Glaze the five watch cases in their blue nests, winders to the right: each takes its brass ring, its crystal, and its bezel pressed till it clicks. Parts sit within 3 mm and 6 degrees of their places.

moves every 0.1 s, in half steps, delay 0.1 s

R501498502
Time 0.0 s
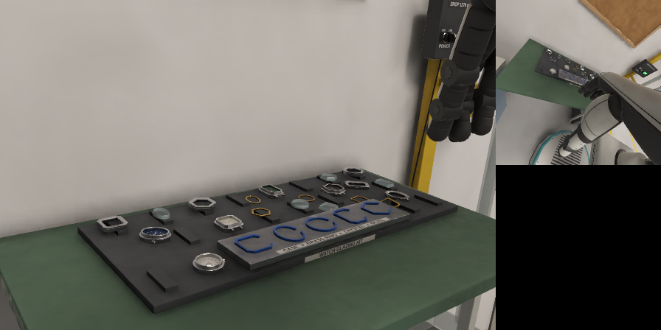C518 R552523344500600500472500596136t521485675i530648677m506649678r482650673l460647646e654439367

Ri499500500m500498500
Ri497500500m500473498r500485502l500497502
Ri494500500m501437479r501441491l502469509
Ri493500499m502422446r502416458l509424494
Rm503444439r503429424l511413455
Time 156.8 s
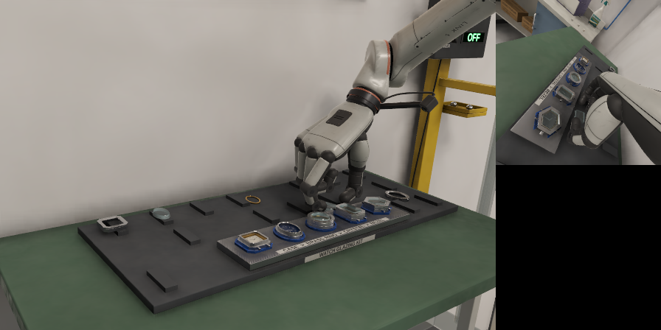C518 R542588468500600500422500438022t524536654i524598657m509562605r486557594l470556585e621469425

R501502497
R496500497
R493498495
R488496495
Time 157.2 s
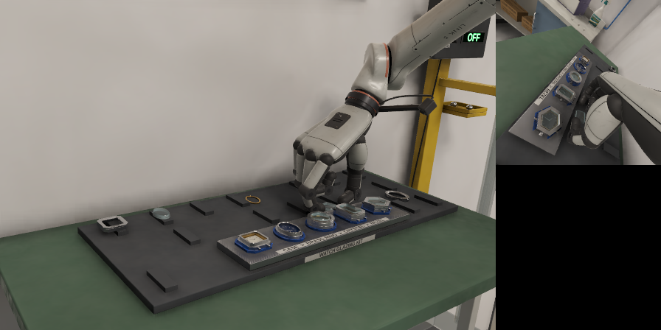C518 R542589468500600500422500438022t524536654i524598657m509562605r486557594l470556585e620469425

R488496495
R489498497
R495498498
hold
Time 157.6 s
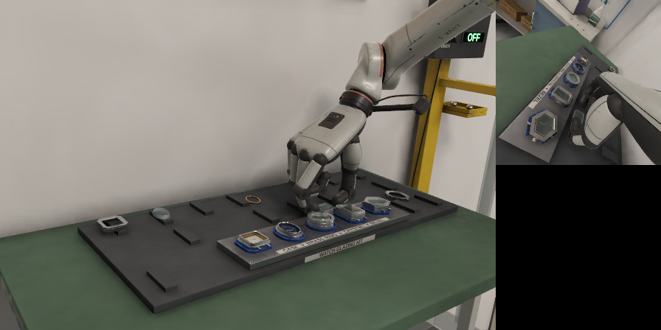C518 R539589467500600500422500438022t524536654i524598657m509562605r486557594l470556585e619470425

R502496499
R504494498
R504486500
R507478501
R506476499
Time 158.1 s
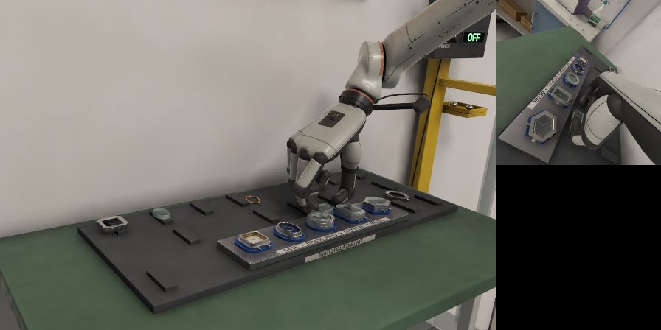C518 R539588467499600500422500438022t524536654i524598657m509562605r486557594l470556585e619470424

R504480498
R502486499
hold
hold
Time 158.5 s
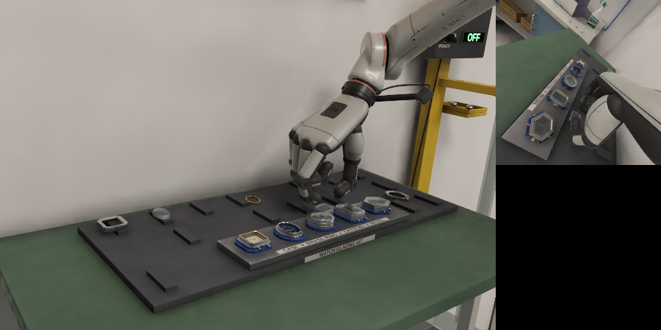C518 R539584468499600500422500438022t524536654i524598657m509562605r486557594l470556585e620468423

hold
R502494499t501505500i501495500
R502490499
R503490501500498500500i500495500
Rt500502500i500497500
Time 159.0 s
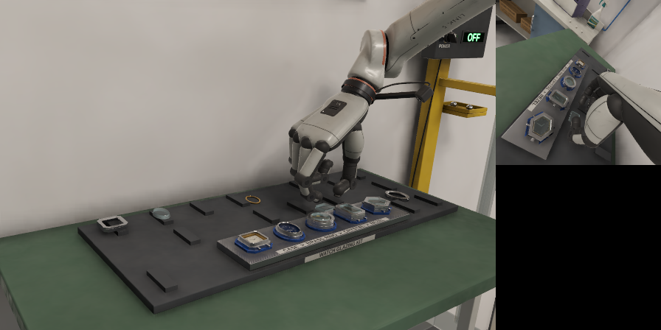C518 R539583468499600500422500438017t524540654i525594657m509562605r486557594l470556585e621468423

R505498504500496500500
R506500506500494500500t500501500
R505502504t500500499i501496498m500500499r500500499l500500499
R502504499t500500501i500499500m499500500r499500500l501500500
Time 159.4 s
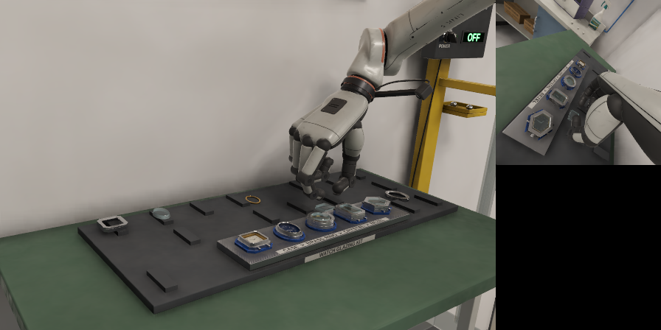C518 R540583469500600500424500435013t524542654i525591657m509562605r486557594l470556585e620469424

Rt500501500i500498499
R502500499i499501501m500500501
hold
hold
R504506498
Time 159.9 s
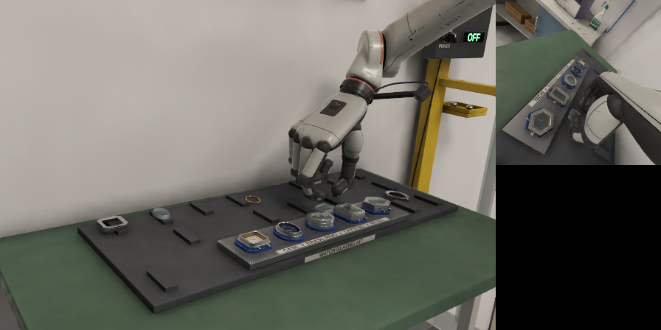C518 R540584469500600500424500435012t525543654i525590657m509562606r485557594l470556585e620469424

R504514498
R504520498
R502516499
R502510499
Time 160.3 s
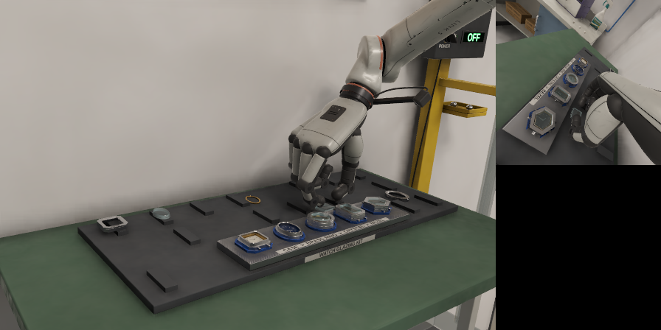C518 R540586469500600500424500435012t525543654i525590657m509562606r485557594l470556585e619471425

R502506499
hold
hold
hold
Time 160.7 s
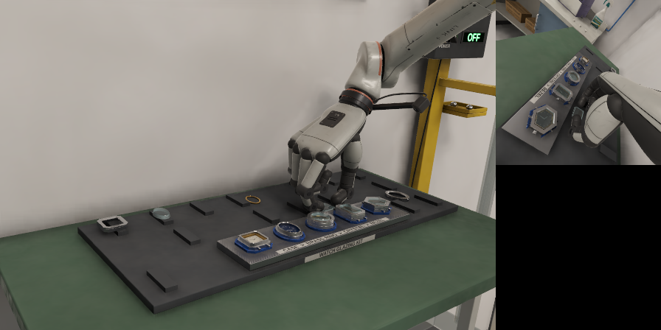C518 R540589469500600500424500435012t525543654i525590657m509562606r485557594l470556585e619471426

Rt500505501i501495500
hold
Rt500504500i501495500
Rt500499499i500499499
Rt500502497i500496497m500500498r500500498l500500499
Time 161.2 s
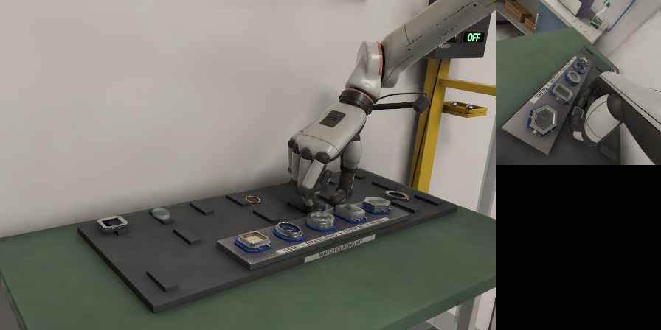C518 R540588469500600500424500435007t525546656i525588658m509562606r485557594l470556585e619471426

Rt501506497i501493496m500499495r500500496l500500496
Rt501509496i501491496l501500496
Rm500500495r500500496l501501496
Rt501510496m500500495r500501496l501501496
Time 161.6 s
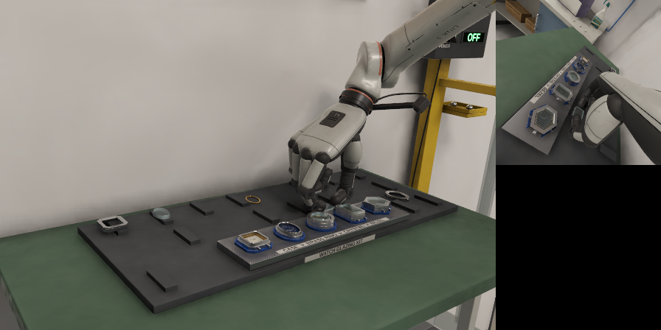C518 R540588469500600500424500435008t525545655i525587656m509561601r486557590l470556581e619471426

Rr500501496
Rm500500496r500501496l501501497
Rm500500496r500501496l500501497
hold
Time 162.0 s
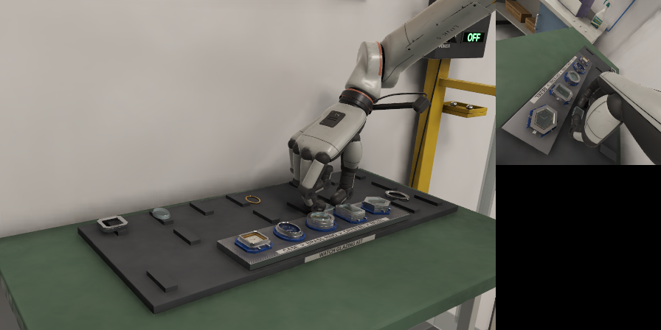C518 R540588469500600500424500435008t525545655i525587657m509561596r486557586l470557577e619471426

R501490497m500500496r500501496l500501497
R500474496
R491462482m500501497r500501497l500501498
R475458461
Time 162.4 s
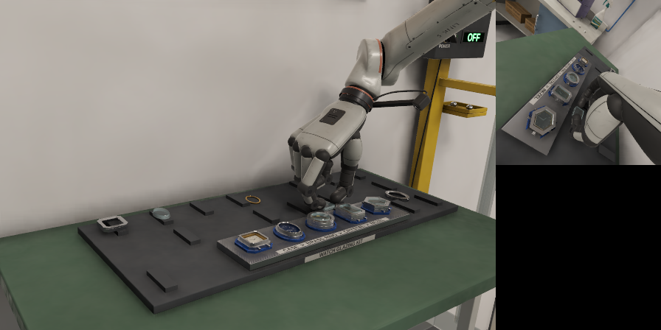C518 R540586469500600500424500435008t525545655i525587657m509561591r486558581l469558574e619470425

R453466432500502500500m500502499r499502499l500501499
R434482406
R424494391500502500500
R423498389501504502500
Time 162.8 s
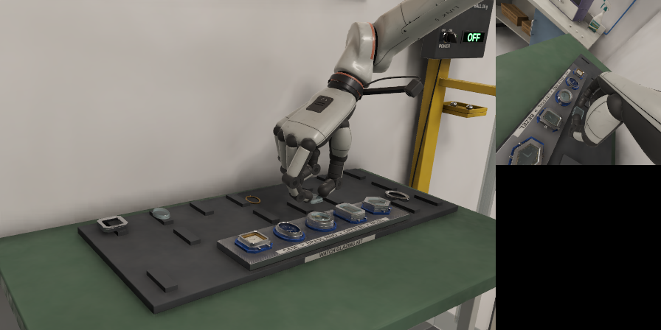C518 R530580455500600500423500436009t525545655i525587657m509563590r486560580l469560573e617466417

R424496391
R426498390499504503500
R438496409
R457496437
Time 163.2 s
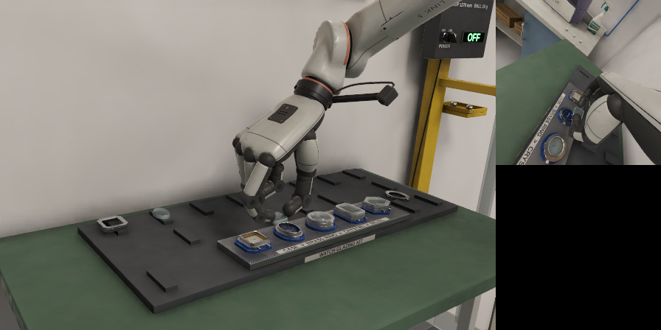C518 R513580431501600500422500438009t525545655i525587657m509563590r485560580l469560572e611464407

R478496467
R493498488
hold
hold
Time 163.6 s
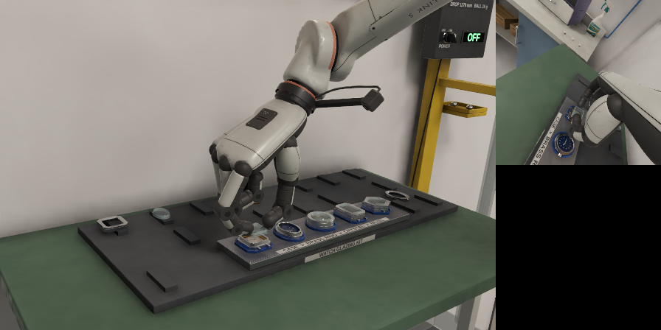C518 R506580422500600500422500438009t525545655i525587657m509563590r485560580l469560572e608464403

hold
hold
R502502499
R502508499
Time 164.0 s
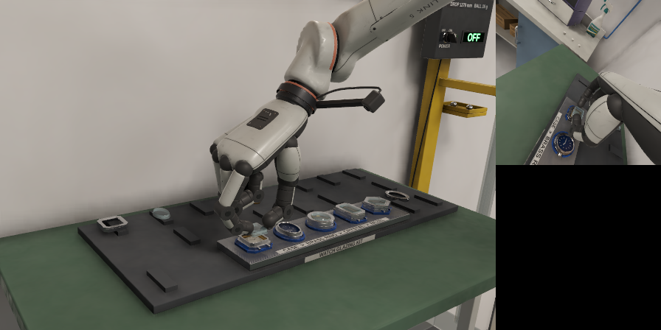C518 R506580422499600500422499438009t525545655i525587657m509563590r485560580l469560572e608464403

R502510499
R502508499
R502506499
R502504499
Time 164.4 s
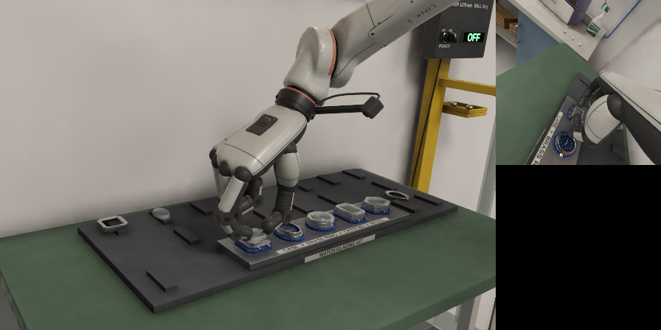C518 R506582422499600500421499438009t525545655i525587657m509563590r485560580l469560572e608465404

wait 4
R504500498
hold
hold
hold
Rt500505498i501495498
Rt499500500i500499500
Rt500499500i500501500
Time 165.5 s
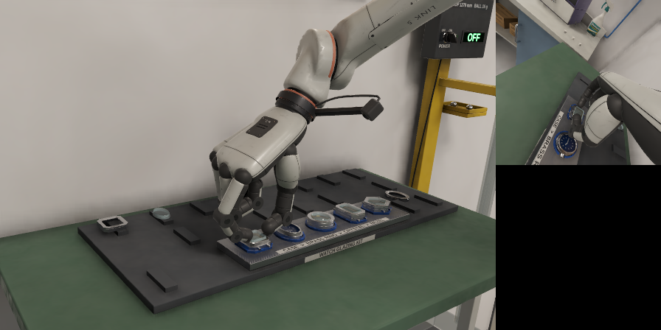C518 R506583422499600500422499438009t525545654i525587657m509563590r485560580l469560572e607465404

Rt500498500i500502500
Rt501497500i500503500
Rt500499500
hold
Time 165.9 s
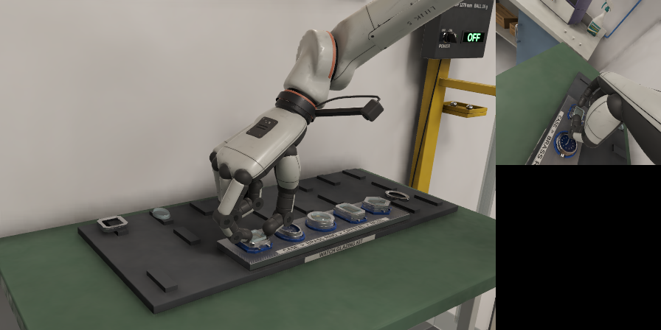C518 R506583422499600500422499438012t525543655i525588656m509563590r485560580l469560572e607465404

hold
Ri499501500
hold
hold
Ri499501501r501500500l499500500
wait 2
R502484499
R502470499r499500500l501500500
R502456499m500499505r499499502l501500502
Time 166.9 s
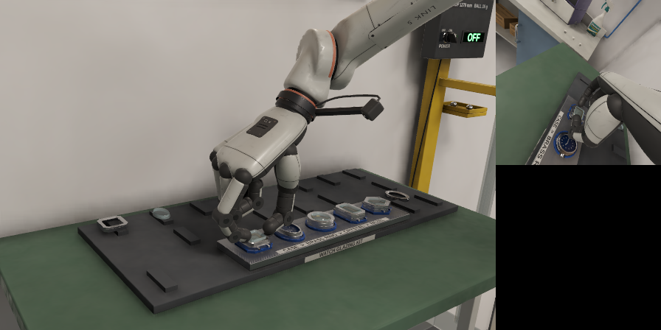C518 R506582422499600500422499438012t525543655i524590657m509563590r486560580l467560572e608465404

R502454499i500500499m500499508r499498506l502496505
R503468501m500500508r500499505l501498504
R502490499m500500509r500498509l501498507
R502500499m500500508
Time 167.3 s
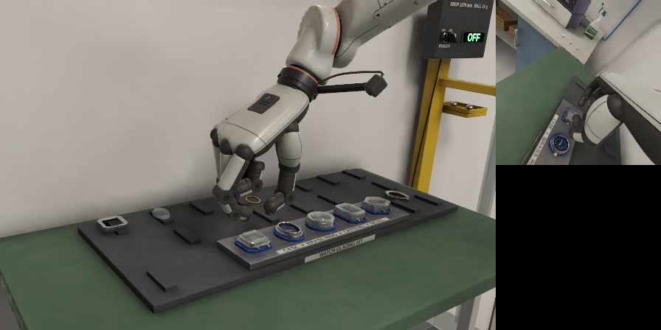C518 R506574422499600500422499438012t525543655i525590656m509562597r486558585l469557577e610462402

Rm500500503r500499507
Rm499500503r500500503l501500502
Rr500500502l501500502
Rr500500501 B500501500
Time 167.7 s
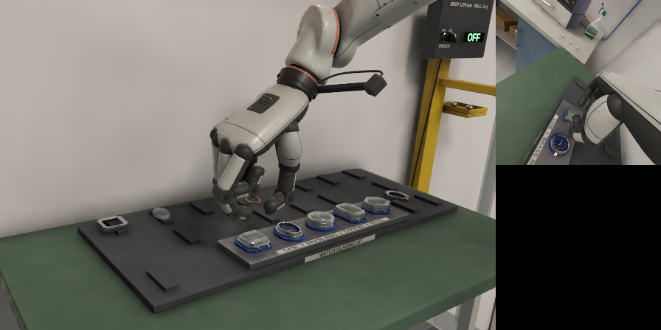C518 R506574422499600500422499438012t525543655i525591656m509562603r486557593l469556582e610462402

Rm500500501l500499502 B500510500
B500525500
Rl501499501 B500537500
B500540501
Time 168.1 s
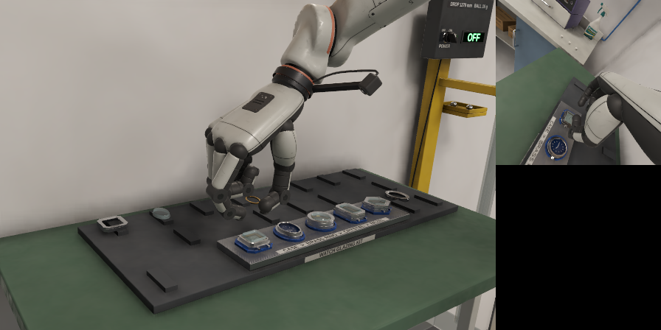C518 R502574421499600500421499438012t525543655i525591656m509562605r486557594l469556584e606462401

B500531501
B500515500
hold
hold
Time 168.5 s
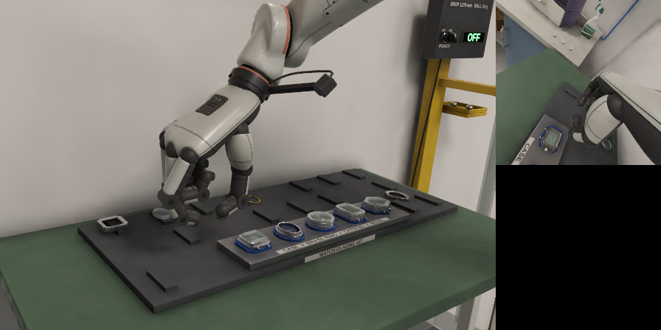C518 R489575417500600500422500438012t525543655i525591656m509562605r486557594l470555584e593462397

hold
hold
hold
hold
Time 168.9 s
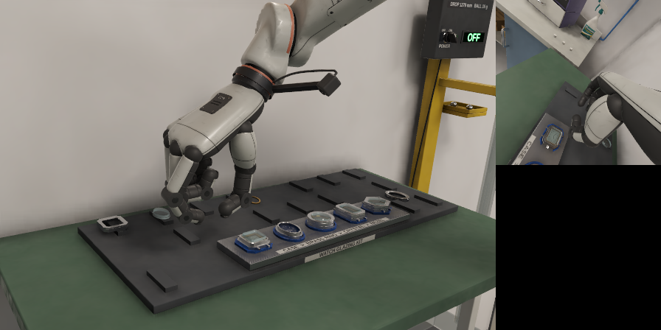C518 R490574417499600500422499438012t525543655i525591656m509562605r486557594l470555584e594462397

hold
R486498508501500502500t499494500i499505500
R464498517504500503500t499492500i499508500
R431498532507502505500i499507500
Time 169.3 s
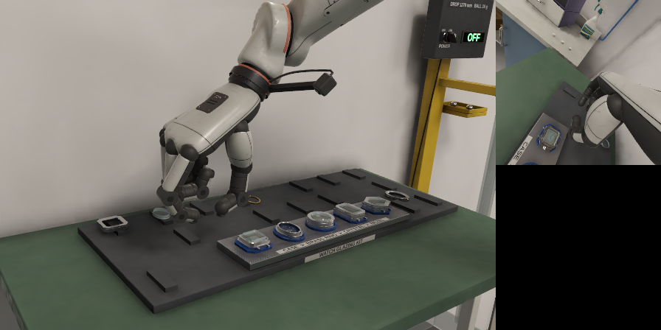C518 R487574419499600500422499438016t524540654i524593656m509562605r486557594l470555584e593463398

R405498544511502508500t500496500
R392500548512502510500
R394502548512502510500
R404510545510504510500
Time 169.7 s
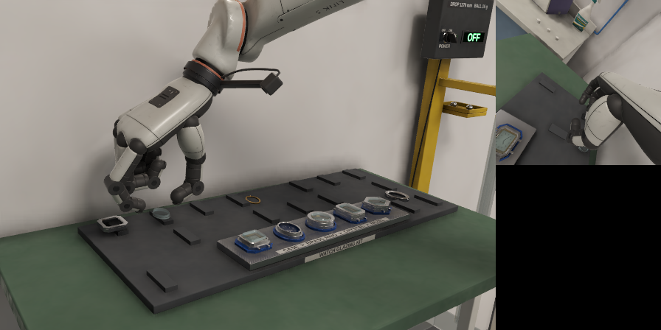C518 R467575428495600507421500439024t524535654i524599656m509562605r486557594l470555584e582475402

R414522539510502510500
R438530528510502510500
R466528513
R487516505
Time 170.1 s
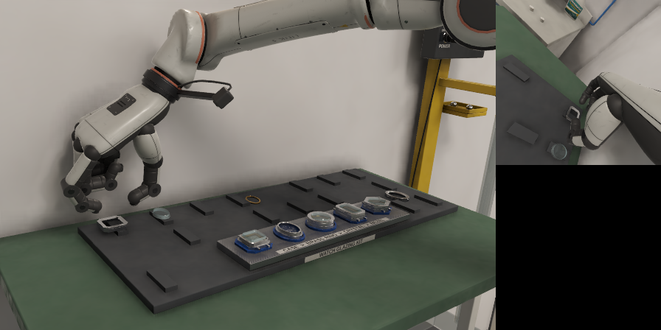C518 R451580436492599513420501440024t524535654i524599657m509562605r486557594l470555584e572496406

hold
hold
hold
hold
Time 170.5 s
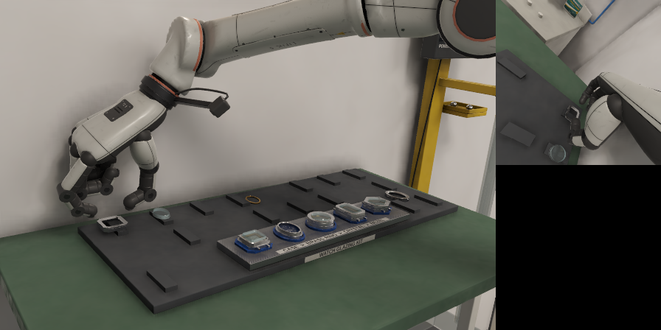C518 R449582436490599513420500441024t524535654i524599657m509562605r486557594l470555584e571499406

hold
R504506498
R504514500
R504520500
R502516499
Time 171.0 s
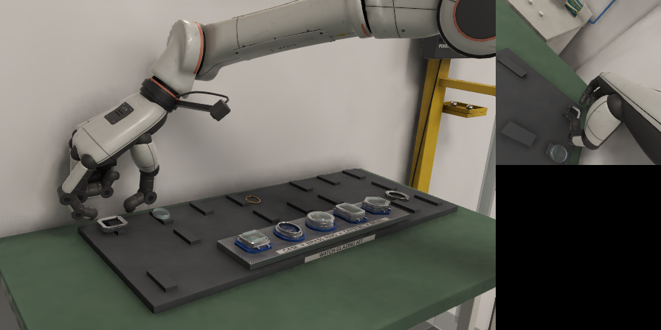C518 R449583436490599513420500440024t524535654i524599657m509562605r486557594l470555584e571499406

R502510499
R502506499
hold
hold
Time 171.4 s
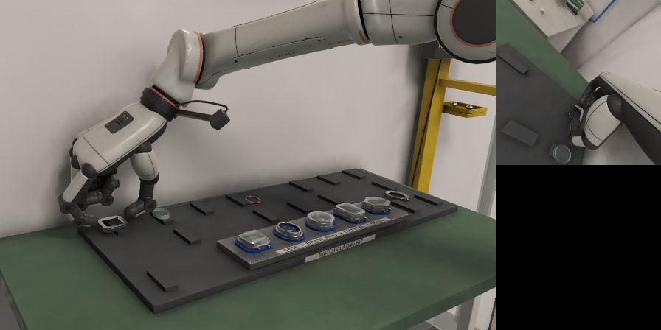C518 R449586437490599514420500440024t524535654i524599657m509562605r486557594l470555584e570500406

hold
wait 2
R504496498
hold
hold
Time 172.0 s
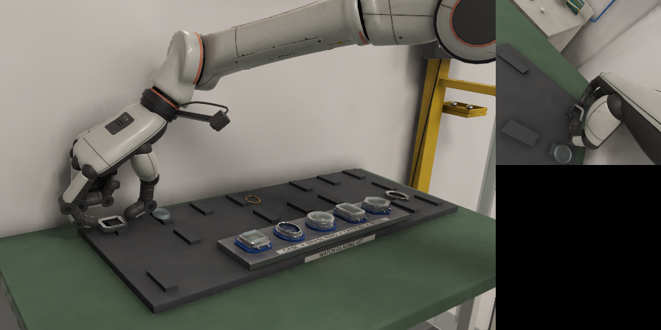C518 R449586437490599514420500440024t524535654i524599657m509562605r486557594l470555584e570500406

hold
Rt501508500i501495500
hold
Ri501495500
Rt500499500i500499500
Rt500502498i501494497m500500498r500500499l500500499
